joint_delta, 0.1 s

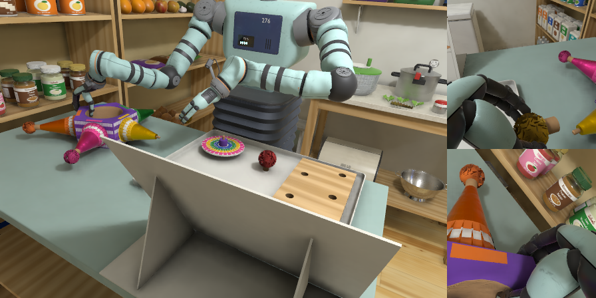R joints 38 12 15 77 12 -125 108, 533 -415 77, 0 0 -100, 13 -99 0, 36, tips 13 14 104, 18 62 105, 3 63 105. L joints 58 38 -66 112 48 -72 134, 462 -32 139, 1 -65 -76, -98 -14 11, 34, tips 12 -14 104, 18 -60 105, 4 -62 106. Torso joints 331. Base. Camera 1159 483 470, -78 -43 -45, -50 86 6

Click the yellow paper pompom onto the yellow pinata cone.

R500500500499500501501485t502507499i499495499m500499500 L420469496456394580518485t500493499i500503499m499503499 B500500500
